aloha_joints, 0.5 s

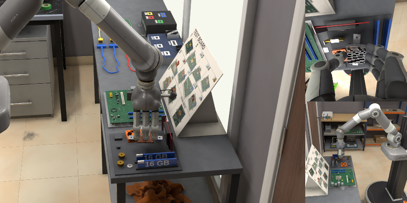R joints -13 39 -30 99 10 56 60, 617 -94 90, 1 -1 -100, -22 -97 0, 52, tips 0 -38 175, 30 37 178, 0 37 178, -30 37 178. Torso joints 737. Camera 272 -1519 1106, 21 83 -52, 97 -23 3
[-0.231, 0.681, -0.523, 1.734, 0.170, 0.976, 1.051, 0.34, 0.000, -0.038, 0.175, 0.030, 0.037, 0.178, 0.000, 0.037, 0.178, -0.030, 0.037, 0.178, 0.737]

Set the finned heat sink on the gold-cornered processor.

[-0.533, 0.675, -0.696, 1.647, 0.166, 1.177, 1.691, 0.25, 0.000, -0.020, 0.170, 0.030, 0.026, 0.176, 0.000, 0.027, 0.176, -0.030, 0.027, 0.176, 0.737]
